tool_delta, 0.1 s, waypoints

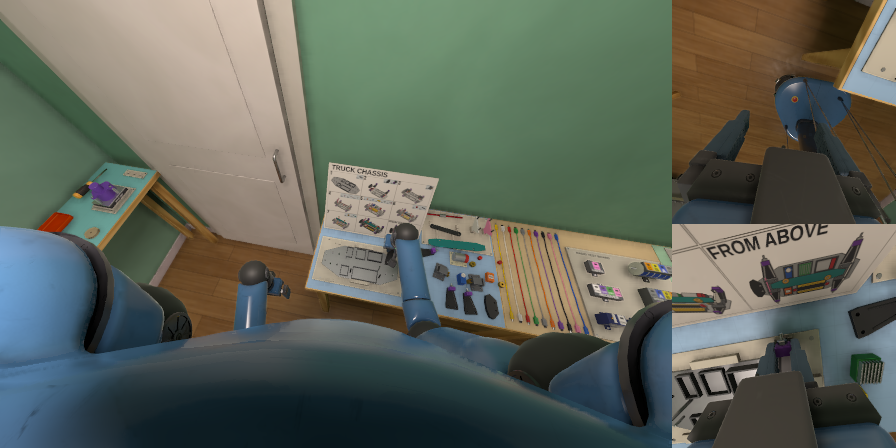R 237 872 377, 4 98 19, 98 0 -20, 21. L -224 823 185, 0 100 0, 99 0 -11, 94. Base. Camera 1727, 0 87 50, 100 0 0

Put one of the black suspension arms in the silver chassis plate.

R499500503500500500479 L500501500 B500500500
